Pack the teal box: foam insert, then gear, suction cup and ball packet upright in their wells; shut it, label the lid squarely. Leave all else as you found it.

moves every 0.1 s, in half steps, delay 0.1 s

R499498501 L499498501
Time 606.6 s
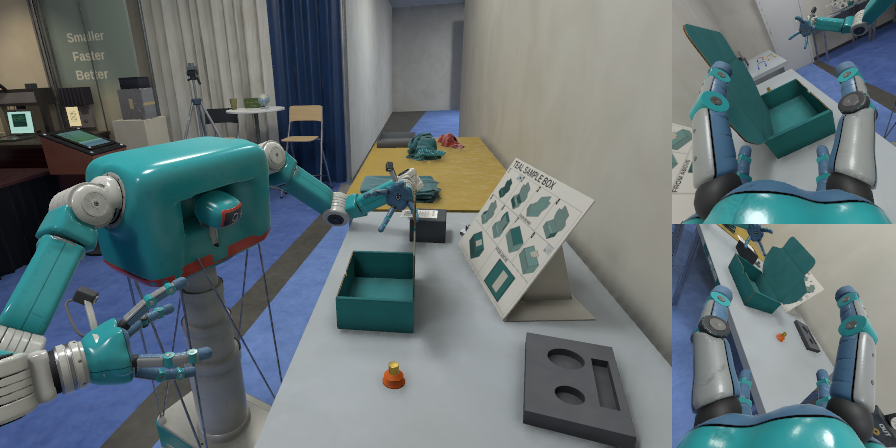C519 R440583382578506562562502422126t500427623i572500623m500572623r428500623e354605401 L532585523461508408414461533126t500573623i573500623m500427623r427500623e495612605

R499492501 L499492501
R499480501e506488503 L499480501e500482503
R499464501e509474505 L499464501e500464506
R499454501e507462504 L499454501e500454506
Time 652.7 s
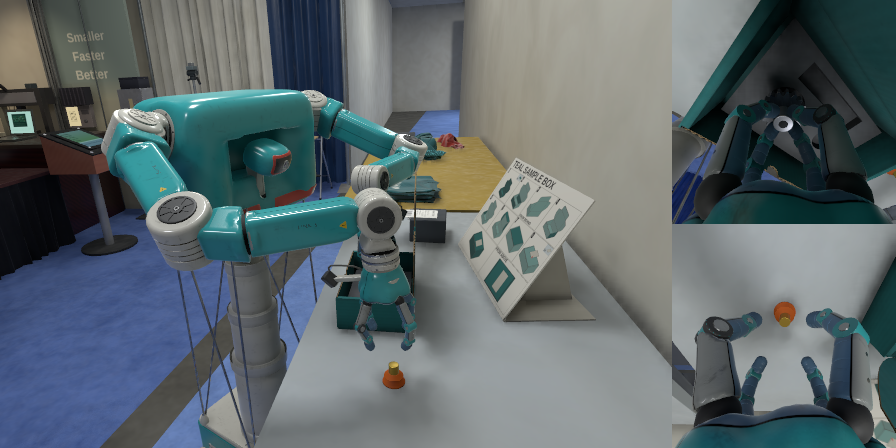C519 R516603404509600499581494558066t500460623i540500623m500540623r461500623e439553402 L520609483509600498598491481016t500514623i515500623m500485623r486500623e546556550

Li480499489m502520488r519499489
L499496501499500501500i480499489m502520488r519499489
L499502499492500515500i480499489m502520488r519499489
L500506497486500525500i480499489m502520489r519499489
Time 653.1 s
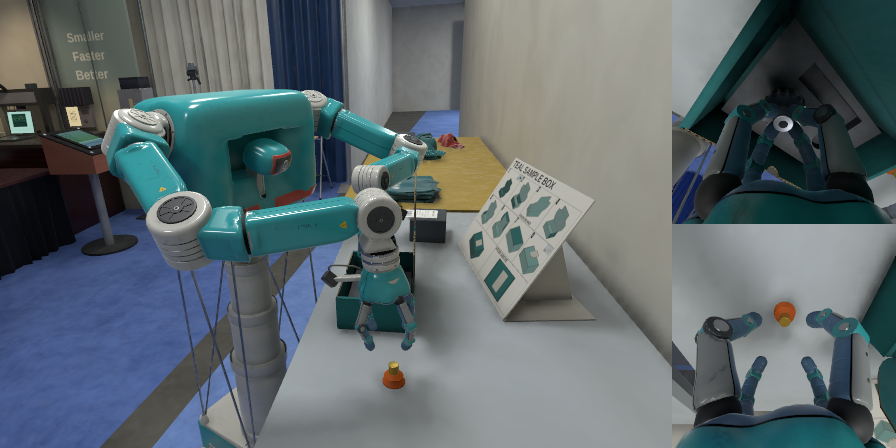C519 R516603404509600499581494558066t500460623i540500623m500540623r461500623e439553402 L520610483501600495598498481016t500514623i515500623m500485623r486500623e546557552

L503508500487500520500i480499489m502520489r519499489
L501506501492500512500i480499489m502520489r519499489
L499504501i480499489m502520488r519499489
L500504503i480499489m502520488r519499489
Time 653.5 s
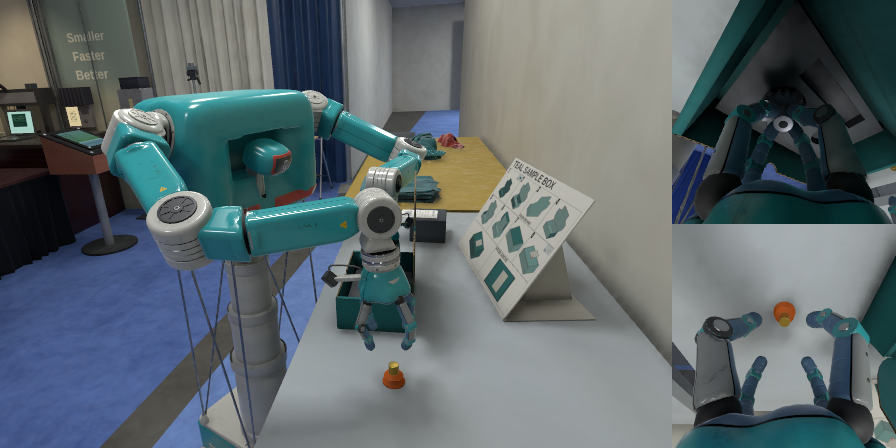C519 R516603404509600499581494558066t500460623i540500623m500540623r461500623e439553402 L520612483494599490598504481016t500514623i515500623m500485623r486500623e547560557

L502502504i480499489m502520488r519499489
L503500506i480499489m502520489r519499489
L500498503505500494500i480499489m502520489r519499489
L496500499508500488500i480499489m502520489r519499489
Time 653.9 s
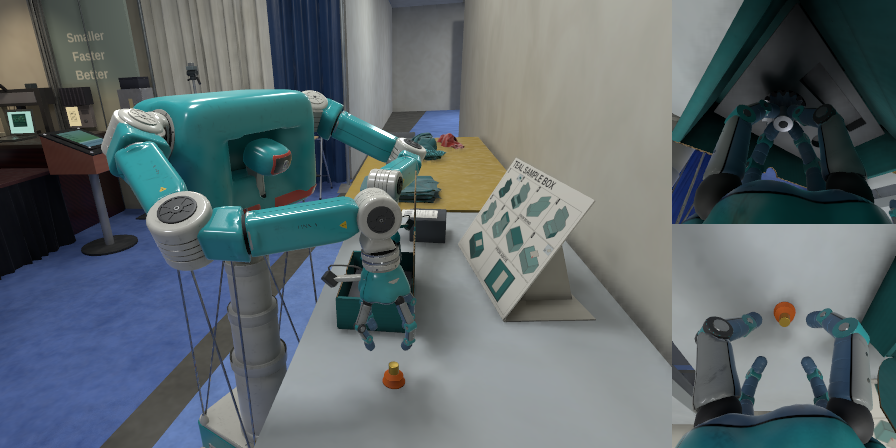C519 R516603404509600499581494558066t500460623i540500623m500540623r461500623e439553402 L521613483495600491598503481016t500514623i515500623m500485623r486500623e547560557

L493500496509500484500i480499489m502520488r519499489
L493502496511500485500i480498489m502520488r519499489
L493504496507500490500i480498489m502520488r519498489
L494506497503500494500i480498489m502520489r519498489
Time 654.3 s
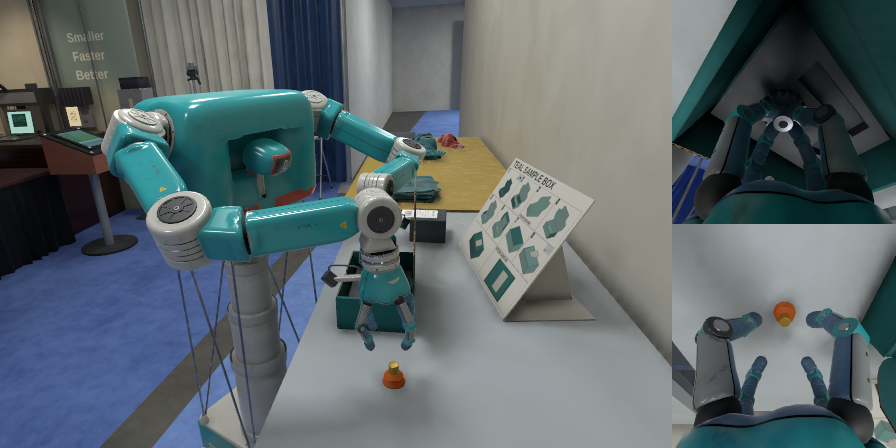C519 R516603404509600499581494558066t500460623i540500623m500540623r461500623e439553402 L520615482505600498598494481016t500514623i515500623m500485623r486500623e545559551

L497506500i480498489m502520489r519498489
L497504500501500499500i480498489m502520489r519498489
Li480498489m502520488r519498489
Li480498489m502520489r519498489
